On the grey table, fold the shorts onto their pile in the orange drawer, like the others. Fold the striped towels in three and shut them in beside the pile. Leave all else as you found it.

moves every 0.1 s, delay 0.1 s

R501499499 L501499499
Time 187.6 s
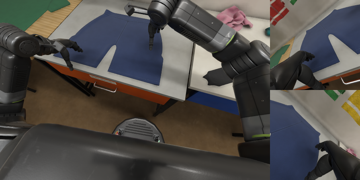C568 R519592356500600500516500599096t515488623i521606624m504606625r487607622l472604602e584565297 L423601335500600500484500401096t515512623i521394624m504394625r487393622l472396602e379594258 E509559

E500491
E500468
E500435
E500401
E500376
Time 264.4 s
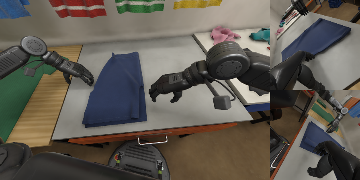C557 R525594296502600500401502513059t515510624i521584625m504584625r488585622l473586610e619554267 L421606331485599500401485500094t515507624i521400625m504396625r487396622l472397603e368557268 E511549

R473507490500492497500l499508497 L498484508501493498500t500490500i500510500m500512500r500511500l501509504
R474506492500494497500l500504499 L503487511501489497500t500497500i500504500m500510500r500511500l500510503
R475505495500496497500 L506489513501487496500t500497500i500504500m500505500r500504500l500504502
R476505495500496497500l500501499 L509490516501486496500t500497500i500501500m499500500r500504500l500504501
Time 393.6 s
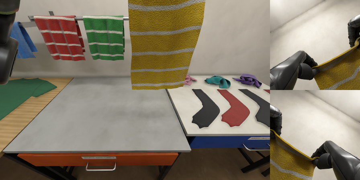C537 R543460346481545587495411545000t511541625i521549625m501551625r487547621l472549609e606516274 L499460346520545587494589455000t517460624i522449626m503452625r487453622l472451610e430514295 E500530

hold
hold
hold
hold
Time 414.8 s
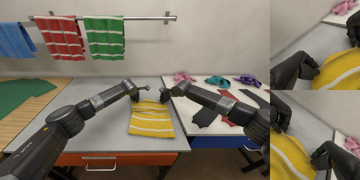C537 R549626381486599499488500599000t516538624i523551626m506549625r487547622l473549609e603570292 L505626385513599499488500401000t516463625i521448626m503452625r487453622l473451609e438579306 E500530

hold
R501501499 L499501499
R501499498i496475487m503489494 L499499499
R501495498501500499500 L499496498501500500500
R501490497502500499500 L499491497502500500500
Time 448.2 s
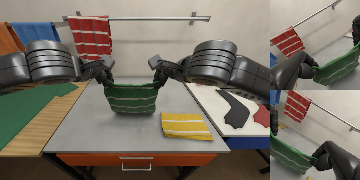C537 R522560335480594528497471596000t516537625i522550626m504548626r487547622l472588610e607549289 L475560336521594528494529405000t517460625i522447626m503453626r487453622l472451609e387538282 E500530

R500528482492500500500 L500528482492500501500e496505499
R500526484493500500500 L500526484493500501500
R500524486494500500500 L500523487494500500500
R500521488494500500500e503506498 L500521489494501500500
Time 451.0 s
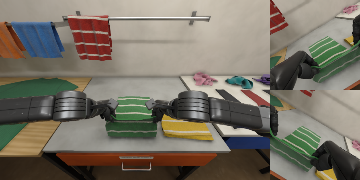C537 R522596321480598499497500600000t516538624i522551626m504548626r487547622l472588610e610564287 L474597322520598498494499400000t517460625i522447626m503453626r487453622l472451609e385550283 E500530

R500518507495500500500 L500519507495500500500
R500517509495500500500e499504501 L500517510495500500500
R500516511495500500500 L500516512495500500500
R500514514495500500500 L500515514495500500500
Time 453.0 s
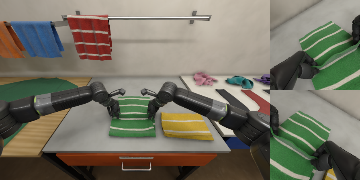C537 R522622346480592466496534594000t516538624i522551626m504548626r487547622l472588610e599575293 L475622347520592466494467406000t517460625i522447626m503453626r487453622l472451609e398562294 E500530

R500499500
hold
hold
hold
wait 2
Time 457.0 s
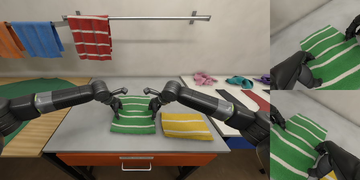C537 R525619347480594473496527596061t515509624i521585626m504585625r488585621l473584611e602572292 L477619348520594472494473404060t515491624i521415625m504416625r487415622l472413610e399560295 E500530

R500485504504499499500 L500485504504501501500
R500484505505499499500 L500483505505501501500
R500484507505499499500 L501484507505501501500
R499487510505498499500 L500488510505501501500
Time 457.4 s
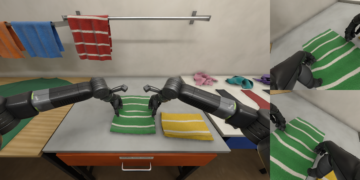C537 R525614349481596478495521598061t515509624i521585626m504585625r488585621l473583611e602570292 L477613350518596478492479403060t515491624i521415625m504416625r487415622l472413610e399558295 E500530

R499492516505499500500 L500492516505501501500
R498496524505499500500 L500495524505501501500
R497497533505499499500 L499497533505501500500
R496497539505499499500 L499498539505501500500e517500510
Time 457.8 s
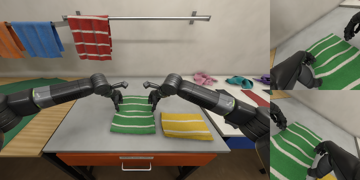C537 R525610357482597484494515599061t515509624i521585626m504585625r488585621l473583611e600569294 L477610358517597484491485401060t515491624i521415625m504416625r487415622l472413610e401557296 E500530

R496498539504499499500 L498498539504501501500
R496498537504499499500 L499498536504501501500
R496499531505499499500e480497510 L499499530504501501500
R497501526505499499500e482497508 L499501526504501501500
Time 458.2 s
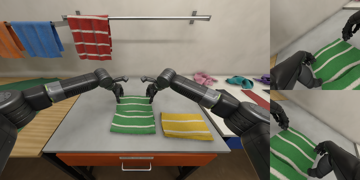C537 R523610373484598489492510599061t515509624i521585626m504585625r488585621l473583611e590569299 L477610374516598489490491401060t515491624i521415625m504416625r487415622l472413610e408557300 E500530

R497504522504499499500 L499504522504501501500
R497506521504499499500 L499507521504501501500
R497510520 L499510519504501501500
R498511518503500499500 L500510518504501501500
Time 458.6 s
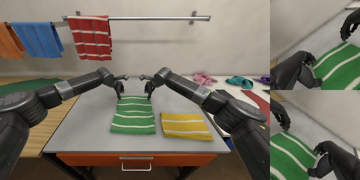C537 R522612384486599494490504599061t515509624i521585626m504585625r488585621l473583611e583569302 L476612385514599494488495401060t515491624i521415625m504416625r487415622l472413610e415560303 E500530

R498513515503500499500 L499512515
R498512512503499499500 L499512512503500501500
R498507507 L500508506
R500502502502500500500
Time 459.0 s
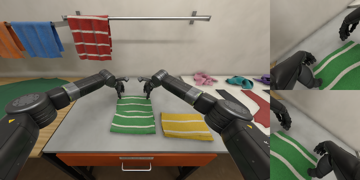C537 R521617391487599497489501599061t515509624i521585626m504585625r488585621l473583611e577571303 L476617392513599497487499401060t515491624i521415625m504416625r487415622l472413610e420563304 E500530

R500499499
hold
hold
R500503502t500505500i500496500m500495500r500495500l499502498 L500502503t500495500i500505500m500505500r500505500l501504500
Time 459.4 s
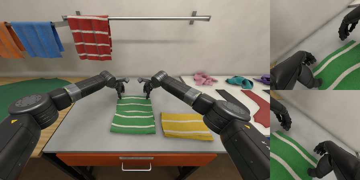C537 R521618392487599499489500599061t515509624i521585626m504585625r488585621l473583611e576572303 L476618392513599498487500401060t515491624i521415625m504416625r487415622l472413610e420564305 E500530

R500507505l499496498 L501506506
R500509505t500505500i500496500m500495500r500495500 L502509506t500495500i500505500m500505500r500505500l500503500
R500509504t500504500i500495500m500496500r500496500l500498499 L502510504t500496500i500504500m500504500r500504500l500503500
R500509501t500509499i500495499l500499500 L501510501t501491499i500505499m500502500l500503500
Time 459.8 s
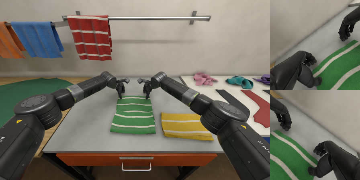C537 R521621394487599499489500599052t515514624i521581626m504580625r488580621l472580609e574573304 L477621395513599498487500401051t515486624i521420625m504421625r487420622l473417610e423565305 E500530

R500509499500500500500t500501500i500498500r500499500 L500510499t500499500i500502500l500500499
R500508499t500508499i500495499m500497499 L499508498t500492499i500505500m500502500l500501500
R500507499t500498500i500500501m501500500 L500507498t500502500i500499500m499500500l500501500
R500504499i500501500
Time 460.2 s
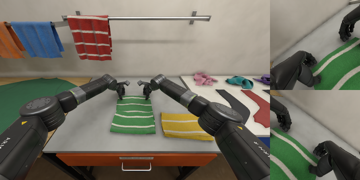C537 R521625395487599499489500599042t515519624i521576625m504577625r488577621l472579609e573575304 L477625395513599498487500401042t515481624i521425625m504423625r488422622l473419609e425568305 E500530

L500500499t500505501i500497500
Rt499496501
Rt499496501m499500500 Lt500504501
hold
Lt499503500
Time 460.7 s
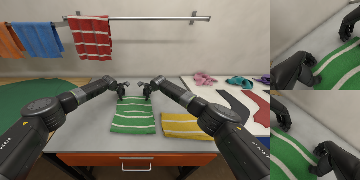C537 R521626395487599499489500599045t515517624i521577625m504577625r488578621l472579609e572575304 L477626395513599498487500401045t515483624i521423625m504423625r488422622l473421609e425568305 E500530

Rt499497500
R501500498t500504500i500495500m500495500r500495500l500494500 L500501498t499496500i500504500m500504500r500505500l500504500
R501501497t500505500 L500501497t500495500
R501501496i500495500m500495500r500495500l500494500 L499501496i500504500m500504500r500505500l500504500
R501501496t500505500i500496500m500495500r500495500l500494500 L499501496t500495500i500504500m500504500r500505500l500504500
R501501497t500504500i500496500m500495500r500496500l500495500 L499502496t500496500i500504500m500504500r500505500l500504500e497498500
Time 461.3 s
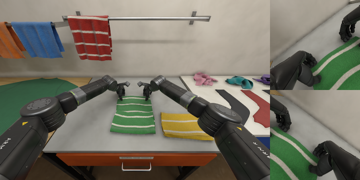C537 R521626394487599499489500599037t515520625i521572625m504572625r488573621l472573609e573575304 L477626395513599498487500401038t515480624i521427625m504427625r488427622l473424609e424568306 E500530

R501501497t500504500i500496500m500495500r500496500l501495500 L500501496t500496500i500504500m500504500r500505500l500504500
R500501496t500505500i500496500m500495500r500496500l501495500 L500501497t500496500i500504500m500504500r500505500l500505500
R500501496t500505500i500496500m500495500r500496500l500495500 L500501497t500496500i500504500m500504500r500505500l500505500
R501501497t500505500i500496500m500495500r500496500l500495500 L499501496t500496500i500504500m500504500r500505500l500505500
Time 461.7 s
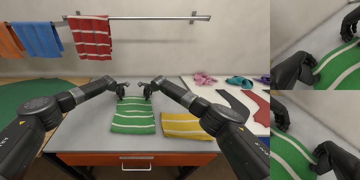C537 R521626393487599499489500599027t515525625i521567625m504566625r488567621l473566609e574576304 L477626394513599498487500401030t515476624i521432625m504432625r488434622l473430609e423567305 E500530

R501501497t500505500i500496500m500495500r500496500l500495500 L499501496t500495500i500504500m500504500r500506500l500505500
R501501496t500505500i500495500m500495500r500496500l500495500 L499502496t500495500i500504500m500504500r500506500l500506500
R501501496t500506500i500495500m500495500r500496500l500495500 L500502496t500495500i500505500m500504500r500506500l500506500
R501501496t500506500i500495500m500494500r500496500l500495500 L500501496t500495500i500505500m500505500r500506500l500506500
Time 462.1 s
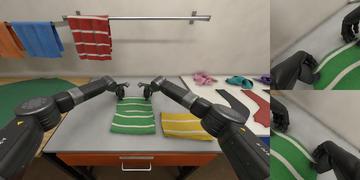C537 R521626392487599499489500599017t515530625i521562625m504560626r488562621l472560609e576576303 L476626393513599498487500401020t515472624i521436625m504437625r488441622l472437609e422567305 E500530

Rt500506500i500495500m500494500r500496500l500495500e503497499 L499501496t500495500i500505500m500505500r500506500l500506500
R501501497t500507499i500495500m500494499r500496500l500495500 L499502496t500495500i500505500m500505500r500506500l500506500
R501501496t500507499i500495500m500493499r500495500l500495500 Lt500495500i500506500m500505500r500506500l500506500
Rt499507499i500494500m500493499r500495500l501495500 L499502497t500494500i500506500m500505500r500505499l500506500
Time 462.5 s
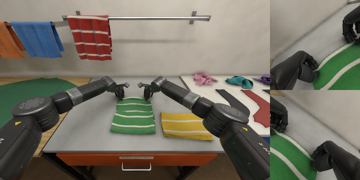C537 R521626391487599499489500599005t516535625i521556626m503554626r488557621l472553609e577575303 L476626391513599498487500401009t515467625i521442626m504443625r487449622l472445610e420567305 E500530

Rt499507499i500493499m501493499r500495500 Lt500494500i500507500m501506500l500505500
Rt500502499i500492498m501498499r500495500 L499502498t500493500i500507499m501506500
Rt500513496i500492497m501494497r500494500 Lt500497499i500508498m500507499r500501500
Rt502528489i498485494m501490495 Lt500495499i500505499m500505499
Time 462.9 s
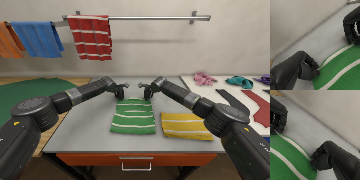C537 R521626390487599499489500599002t515535626i521552626m504551627r488551622l473549609e578575303 L476625391513599499487500401003t515465626i521447626m504446627r487453621l472451610e420567304 E500530

Rt504541479i497479489m501487493 Lt501478493i499511496m500506497
Rt505543476i498476488m501487493 Lt503464484i498518492m501509494
Lt506454475i497523488m501513492
hold
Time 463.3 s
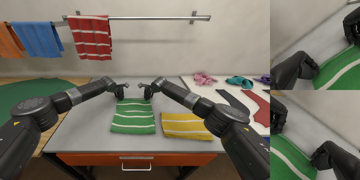C537 R521626390487599499489500599000t516538625i521552626m505550626r488547622l473549609e578575303 L476625391513599499487500401000t515462625i521452625m503448627r487453622l472451610e420567304 E500530

Lt506461477
hold
Rt505541477
hold
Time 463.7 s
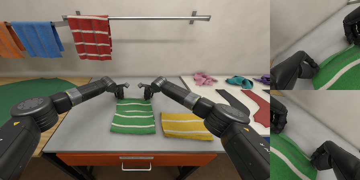C537 R521626390487599499489500599000t516538625i521552626m505550626r488547622l473549609e578575303 L476625391513599499487500401000t515457624i521452625m508448626r487453622l472451610e420567304 E500530

hold
Lt508465479
hold
L500501498t507470483i498516492m496512494r500497501l500497500
L500496498t504492495i500498499m496498498r499488501l498488501
L499493499t503521502i501476503m498484500r498473501l498476501
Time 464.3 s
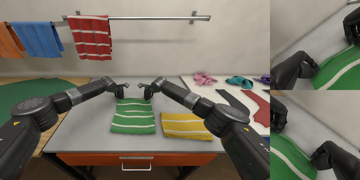C537 R521626390487599499489500599000t516538625i521552626m505550626r488547622l473549609e578575303 L476625391513599499487500401000t512454623i521453625m507447627r487453622l472451610e420567304 E500530

L499491501499500500500t504531502i501474501m500478500r499473500l501474500
L500491502t502531503i501476500m500482500r501482499l502482499
L501492502499501500500t500516500i499487498m499488499r502492499l502491499
L500494503499500500500i499494499l501496499
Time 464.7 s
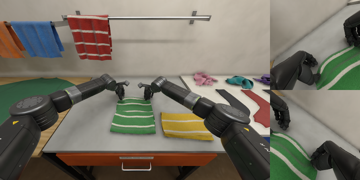C537 R521626390487599499489500599000t516538625i521552626m505550626r488547622l473549609e578575303 L476622391513599498487499401037t515479625i522427626m504427626r486424622l472423610e420565304 E500530

L500495503498500500500
L500496504m500499500
L501497504499500500500
L500498504499500500500
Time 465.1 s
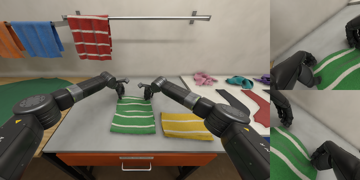C537 R521626390487599499489500599000t516538625i521552626m505550626r488547622l473549609e578575303 L476621393513599495487497401048t515485624i521421625m504422625r488422622l473419609e423565305 E500530

L500499503
L500499502499500500500
L500499502
hold
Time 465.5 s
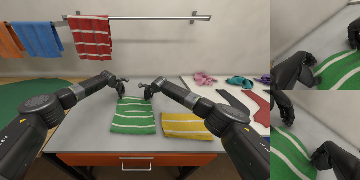C537 R521626390487599499489500599000t516538625i521552626m505550626r488547622l473549609e578575303 L476621395513599494487495401048t515485624i521421625m504422625r488422622l473419609e426565306 E500530

hold
hold
L504502496t500503500i500497500m500497500r500497500l500497500
L508505493501500500500t500504500i500496500m500496500r500496500l500496500
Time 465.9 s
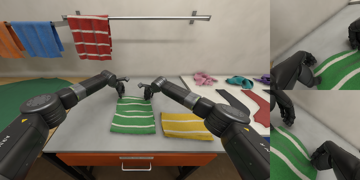C537 R521626390487599499489500599000t516538625i521552626m505550626r488547622l473549609e578575303 L476620395513599493487495401048t515485624i521421625m504422625r488422622l473419609e426565306 E500530

L507509493r500496500
L502510496
L500510498
L500506499
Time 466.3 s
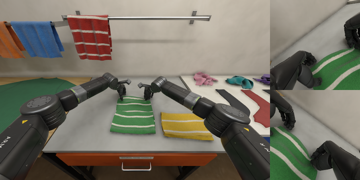C537 R521626390487599499489500599000t516538625i521552626m505550626r488547622l473549609e578575303 L478624393513599494487496401056t515489624i521418625m504418625r488417622l473415609e426567306 E500530

L500503499
hold
hold
L500502497t500494500i500505500m500504500r500505500l500505500
hold
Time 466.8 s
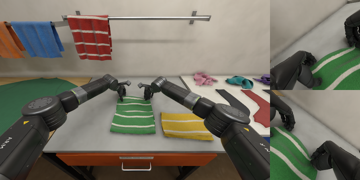C537 R521626390487599499489500599000t516538625i521552626m505550626r488547622l473549609e578575303 L478626394513599495487497401056t515489624i521418625m504419625r488417622l473415609e426568306 E500530

L500502496t500494500i500505500r500505500l500505500
L499502495t500496500i500505500m500504500r500505500l500505500
L499502495t500496500m500504501r500505500l500505500
L499502496t500496500i500505500m500504501r500505500l500505500
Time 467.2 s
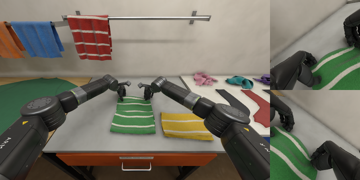C537 R521626390487599499489500599000t516538625i521552626m505550626r488547622l473549609e578575303 L478626393513599495487497401045t515483624i521424625m504422625r488423622l473422609e425568306 E500530

L499502496t500496500i500504500m500504501r500506500l500505500
L499502495t500496500i500504500m500505500r500506500l500505500
L499502495t500496500i500504500m500505500r500506500l500505500
L500502495t500496500i500504500m500505500r500506500l500505500e499498500
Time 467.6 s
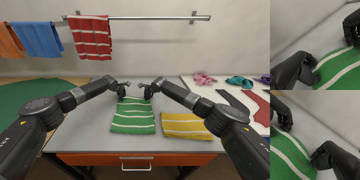C537 R521626390487599499489500599000t516538625i521552626m505550626r488547622l473549609e578575303 L478626392513599495487497401035t515478624i521429625m504426625r488431622l473429609e424568305 E500530

L500502496t500496500i500504500m500504500r500506500l500505500
L499502496t500496500i500504500m500504500r500506500l500505500
L499501496t500496500i500504500m500504501r500506500l500505500
L499501495t500495500i500504500r500506500l500505500
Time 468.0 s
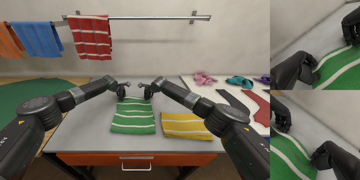C537 R521626390487599499489500599000t516538625i521552626m505550626r488547622l473549609e578575303 L478626391513599495487496401026t515474624i521434625m504432625r488438622l472435609e423567305 E500530

Lt500495500i500504500m500504501r500506500l500505500
L499502496t500495500i500505500m500505500r500506500l500505500
L499502496t500495500i500505500m500505500r500506500l500505500
L499502496t500495500i500505500m500505500r500506499l500505500
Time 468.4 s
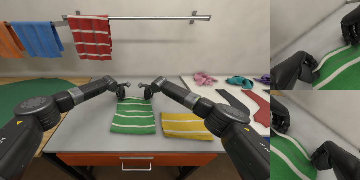C537 R521626390487599499489500599000t516538625i521552626m505550626r488547622l473549609e578575303 L478626390513599495487496401016t515469625i521439625m504437625r488446622l472441609e421566305 E500530

L499501496t500494500i500505500m500504500r500506499l500506500
L499501496t500494500i500505500m500504500l500506500
Lt500494499i500506499m500505500l501505500
Lt500493499i500508499m500505500
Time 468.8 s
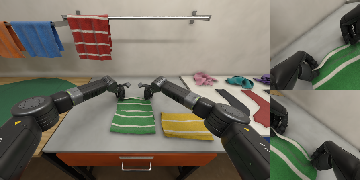C537 R521626390487599499489500599000t516538625i521552626m505550626r488547622l473549609e578575303 L478626389513599494487496401006t515464625i521443626m504442625r487453621l472448609e420566305 E500530

Lt500497499i500506499m500505500
Li499503499m500506500
Lm500507499
Lm500507499
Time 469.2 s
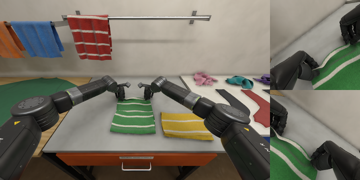C537 R521626390487599499489500599000t516538625i521552626m505550626r488547622l473549609e578575303 L478625389513599495487496401004t515465625i521445627m504448626r488453621l473451609e420566305 E500530

Lt502481494i499512496m500504497
Lt504467486i498520492m501507495
Lt506456476i498526488m501511493
Li496524488
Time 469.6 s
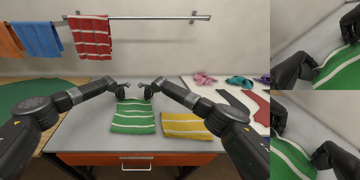C537 R521626390487599499489500599000t516538625i521552626m505550626r488547622l473549609e578575303 L478625389513599494487496401001t515464625i523447626m504448626r488453621l473451609e420566305 E500530

Li494522489
Lt506459477i497524488
hold
hold
R501500499 L499501498502500500500
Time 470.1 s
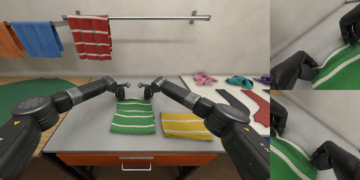C537 R521626390487599499489500599000t516538625i521552626m505550626r488547622l473549609e578575303 L478626389513599494487496401000t514462625i521447626m503448626r488453621l473451609e420566305 E500530

R501498499 L499499498505500500500
R501494498501500500500 L499495497505500500500
R500490497502500500500 L499490497503500500500
R500485495503500500500t504536482i498480491m500489494 L499485496502500500500t506461479i498523489m502511494
